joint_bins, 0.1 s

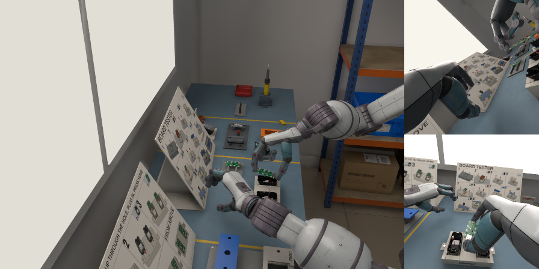R joints 55 32 -45 123 14 -77 76, 681 -10 910, 21 42 -88, 97 -21 13, 37, tips 21 18 153, 22 97 154, 8 55 81. L joints 46 26 -17 95 77 -36 -56, 829 120 889, 59 -40 -70, -40 61 -68, 57, tips 21 -19 153, 30 -97 155, 5 -97 154. Torso joints 462. Base. Camera 709 1095 1660, 15 -86 -49, -99 -17 0

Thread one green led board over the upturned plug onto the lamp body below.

126 126 126 130 122 125 131 48 128 128 128 128 128 128 128 128 128 128 128 128 128 128 128 127 122 128 128 128 128 128 128 128 128 128 129 128 128 128
